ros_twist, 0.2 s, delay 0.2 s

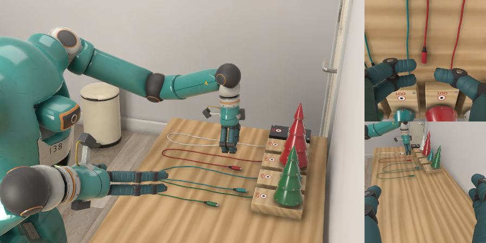R 479 -351 322, 37 86 -35, 93 -33 16, 126, tips 0 -75 146, 12 74 147, -12 74 147. L 580 239 70, 11 -1 -99, 8 100 0, 22, tips 0 20 129, 12 -19 130, -12 -19 130. Base. Camera 787 -1111 846, -23 86 -45, 96 27 1

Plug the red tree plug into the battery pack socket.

right_twist: {linear: {x: 0.000, y: 0.000, z: 0.000}, angular: {x: 0.00, y: 0.00, z: 0.00}}
right_gripper: {position: 0.126}
right_thumb: {thumb_x: 0.000, thumb_y: 0.000, thumb_z: 0.000}
right_index: {index_x: 0.000, index_y: 0.000, index_z: 0.000}
right_middle: {middle_x: 0.000, middle_y: 0.000, middle_z: 0.000}
left_twist: {linear: {x: 0.003, y: 0.001, z: -0.004}, angular: {x: 0.00, y: 0.00, z: 0.00}}
left_gripper: {position: 0.022}
left_thumb: {thumb_x: 0.000, thumb_y: 0.000, thumb_z: 0.000}
left_index: {index_x: 0.000, index_y: 0.000, index_z: 0.000}
left_middle: {middle_x: 0.000, middle_y: 0.000, middle_z: 0.000}
cmd_vel: {linear: {x: 0.000, y: 0.000}, angular: {z: 0.00}}
